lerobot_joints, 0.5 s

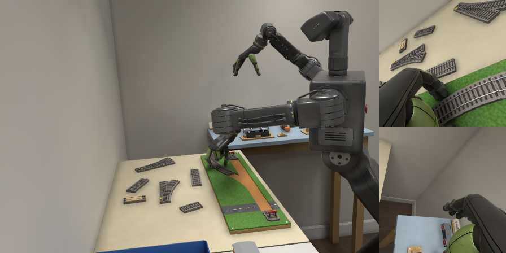R joints 103 68 -57 101 -97 101 -151, 451 -371 360, 0 0 -100, 100 0 0, 96, tips 15 -12 123, 21 106 124, 4 106 125, -13 107 122, -28 104 102. L joints 83 7 -99 94 55 -105 130, 476 15 31, 0 0 -100, -71 -70 0, 46, tips 15 -15 124, 23 -75 125, 6 -76 125, -10 -41 58, -22 -41 53. Torso joints 410. Base. Camera -38 1366 572, 41 -88 -25, -91 -41 -7
{"right_j1.pos": 102.6, "right_j2.pos": 68.3, "right_j3.pos": -57.5, "right_j4.pos": 100.9, "right_j5.pos": -97.0, "right_j6.pos": 101.0, "right_j7.pos": -150.5, "right_grip.pos": 100, "right_thumb_x.pos": 14.9, "right_thumb_y.pos": -12.0, "right_thumb_z.pos": 123.1, "right_index_x.pos": 21.1, "right_index_y.pos": 105.6, "right_index_z.pos": 124.2, "right_middle_x.pos": 3.9, "right_middle_y.pos": 106.3, "right_middle_z.pos": 125.3, "right_ring_x.pos": -12.5, "right_ring_y.pos": 106.7, "right_ring_z.pos": 121.6, "right_little_x.pos": -28.1, "right_little_y.pos": 104.4, "right_little_z.pos": 102.2, "left_j1.pos": 83.4, "left_j2.pos": 7.5, "left_j3.pos": -99.2, "left_j4.pos": 93.6, "left_j5.pos": 54.9, "left_j6.pos": -105.1, "left_j7.pos": 130.4, "left_grip.pos": 47, "left_thumb_x.pos": 14.6, "left_thumb_y.pos": -15.1, "left_thumb_z.pos": 124.0, "left_index_x.pos": 23.4, "left_index_y.pos": -75.3, "left_index_z.pos": 125.0, "left_middle_x.pos": 6.1, "left_middle_y.pos": -76.1, "left_middle_z.pos": 125.1, "left_ring_x.pos": -10.3, "left_ring_y.pos": -41.0, "left_ring_z.pos": 57.7, "left_little_x.pos": -22.1, "left_little_y.pos": -40.9, "left_little_z.pos": 52.5, "t1.pos": 409.6, "forward.pos": 0.0, "left.pos": 0.0, "turn_left.pos": 0.0}

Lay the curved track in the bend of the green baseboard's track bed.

{"right_j1.pos": 102.6, "right_j2.pos": 68.3, "right_j3.pos": -57.5, "right_j4.pos": 100.9, "right_j5.pos": -97.0, "right_j6.pos": 101.0, "right_j7.pos": -150.5, "right_grip.pos": 100, "right_thumb_x.pos": 14.9, "right_thumb_y.pos": -12.0, "right_thumb_z.pos": 123.1, "right_index_x.pos": 21.1, "right_index_y.pos": 105.6, "right_index_z.pos": 124.2, "right_middle_x.pos": 3.9, "right_middle_y.pos": 106.3, "right_middle_z.pos": 125.3, "right_ring_x.pos": -12.6, "right_ring_y.pos": 106.7, "right_ring_z.pos": 121.6, "right_little_x.pos": -28.2, "right_little_y.pos": 104.3, "right_little_z.pos": 102.2, "left_j1.pos": 83.2, "left_j2.pos": 7.2, "left_j3.pos": -99.1, "left_j4.pos": 93.5, "left_j5.pos": 54.8, "left_j6.pos": -105.4, "left_j7.pos": 130.6, "left_grip.pos": 48, "left_thumb_x.pos": 14.6, "left_thumb_y.pos": -16.1, "left_thumb_z.pos": 124.0, "left_index_x.pos": 23.4, "left_index_y.pos": -76.6, "left_index_z.pos": 124.8, "left_middle_x.pos": 6.1, "left_middle_y.pos": -77.6, "left_middle_z.pos": 124.9, "left_ring_x.pos": -10.2, "left_ring_y.pos": -39.9, "left_ring_z.pos": 63.9, "left_little_x.pos": -21.2, "left_little_y.pos": -39.9, "left_little_z.pos": 58.5, "t1.pos": 409.6, "forward.pos": 0.0, "left.pos": -0.1, "turn_left.pos": 0.0}
